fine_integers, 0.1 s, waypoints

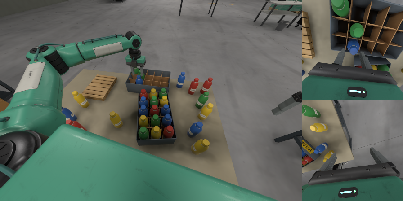R 432 -384 297, 0 0 -100, 0 -100 0, 110. L 640 287 162, 0 -1 -100, 13 -99 1, 48. Base. Head 18 51. Camera 127 23 586, 59 19 -78, 31 -95 0
43228,-38394,29680,-31400,-4,43,11000,63974,28699,16169,31266,2119,26,4760,0,0,0,3158,8977

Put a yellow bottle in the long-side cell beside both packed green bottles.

43214,-38358,29700,-31406,-3,19,11000,60510,33516,18994,31378,2190,19,4760,33,-72,-2,3129,8977
